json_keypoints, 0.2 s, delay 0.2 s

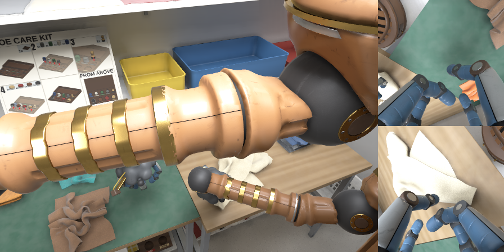R 425 173 80, 34 -47 -81, -1 87 -50, 21, tips 0 -18 179, -21 0 142, 0 22 177, -72 0 179. L 483 469 179, 17 -14 -98, 0 99 -14, 39, tips 0 30 179, -21 0 142, 0 -29 179, -72 0 179. Base. Camera -108 506 920, 73 -27 -64, -34 -94 1
{"right": {"points": [384.0, 229.5, 177.7, 425.3, 155.6, 90.2, 425.0, 191.0, 69.7], "thumb": [0.0, -18.3, 178.6], "index": [-20.8, 0.0, 141.6], "middle": [0.1, 22.3, 177.4], "ring": [-71.8, 0.2, 179.0]}, "left": {"points": [461.6, 485.3, 295.8, 482.5, 498.2, 174.6, 482.6, 439.5, 182.9], "thumb": [0.0, 29.6, 178.9], "index": [-20.6, 0.0, 142.0], "middle": [0.1, -29.3, 179.0], "ring": [-71.7, 0.1, 178.9]}, "base": [0.0, 0.0, 0.000]}

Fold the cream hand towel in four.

{"right": {"points": [384.0, 229.6, 177.6, 425.3, 150.3, 93.2, 424.9, 196.4, 66.5], "thumb": [0.0, -19.5, 179.2], "index": [-20.3, 0.0, 142.3], "middle": [0.0, 34.7, 178.0], "ring": [-71.9, 0.2, 179.0]}, "left": {"points": [461.7, 485.2, 295.8, 482.5, 498.0, 174.7, 482.7, 439.5, 182.9], "index": [-20.6, 0.0, 142.1], "middle": [-0.3, -29.1, 179.4], "ring": [-72.1, 0.1, 178.9]}, "base": [0.2, 0.0, 0.000]}
